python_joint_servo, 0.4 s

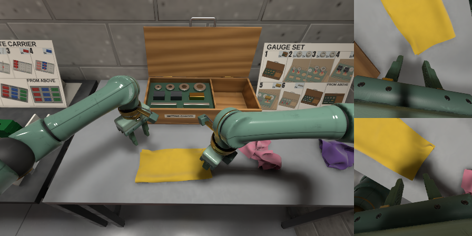R joints 77 37 -100 119 88 -89 66, 372 -111 95, 10 8 -99, 73 -68 2, 44. L joints 56 26 -61 88 103 -119 -40, 467 131 88, -10 -8 -99, -75 66 2, 44. Torso joints 390. Base. Head 0 50. Camera 126 0 603, 64 0 -77, 0 -100 0
right.servo_j([1.350, 0.642, -1.749, 2.078, 1.532, -1.546, 1.145])
right.gripper.move(0.044)
left.servo_j([0.972, 0.450, -1.061, 1.528, 1.789, -2.080, -0.690])
left.gripper.move(0.044)
torso.move(0.390)
base.move(0.000, 0.000, 0.000)
head.move(-0.002, 0.872)

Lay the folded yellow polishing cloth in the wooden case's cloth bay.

right.servo_j([1.300, 0.537, -1.779, 2.138, 1.410, -1.590, 1.515])
left.servo_j([1.006, 0.299, -1.059, 1.336, 1.794, -2.079, -0.889])
